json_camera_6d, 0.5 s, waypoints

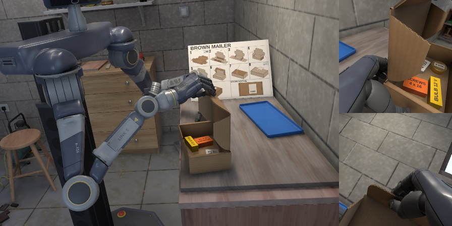R 131 -73 949, 79 23 57, 42 -88 -22, 0, tips 16 43 123, 22 55 127, 3 53 124, -13 51 123, -28 50 109. L 149 53 1080, -28 94 -21, -81 -11 58, 78, tips 15 -1 124, 21 -94 125, 4 -93 125, -13 -94 121, -26 -91 108. Base. Camera 1390, -9 -91 -41
{"right": {"position": [0.131, -0.073, 0.949], "rotation": [-0.449, -0.416, 0.791, 0.420, -0.879, -0.224], "gripper": 0.000, "thumb": [0.016, 0.043, 0.123], "index": [0.022, 0.055, 0.127], "middle": [0.003, 0.053, 0.124], "ring": [-0.013, 0.051, 0.123], "little": [-0.028, 0.050, 0.109]}, "left": {"position": [0.149, 0.053, 1.080], "rotation": [-0.517, -0.336, -0.788, -0.808, -0.114, 0.578], "gripper": 0.078, "thumb": [0.015, -0.001, 0.124], "index": [0.021, -0.094, 0.125], "middle": [0.004, -0.093, 0.125], "ring": [-0.013, -0.094, 0.121], "little": [-0.026, -0.091, 0.108]}, "base": [0.000, 0.000, 0.000]}

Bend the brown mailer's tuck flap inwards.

{"right": {"position": [0.128, -0.038, 0.965], "rotation": [-0.448, -0.309, 0.839, 0.085, -0.949, -0.304], "gripper": 0.000, "thumb": [0.021, 0.079, 0.100], "index": [0.019, 0.029, 0.113], "middle": [0.005, 0.044, 0.119], "ring": [-0.011, 0.042, 0.119], "little": [-0.026, 0.048, 0.109]}, "left": {"position": [0.149, 0.053, 1.080], "rotation": [-0.517, -0.336, -0.787, -0.807, -0.115, 0.579], "gripper": 0.078, "thumb": [0.015, 0.000, 0.124], "index": [0.021, -0.093, 0.126], "middle": [0.004, -0.092, 0.125], "ring": [-0.012, -0.093, 0.121], "little": [-0.027, -0.095, 0.107]}, "base": [0.000, 0.000, 0.000]}
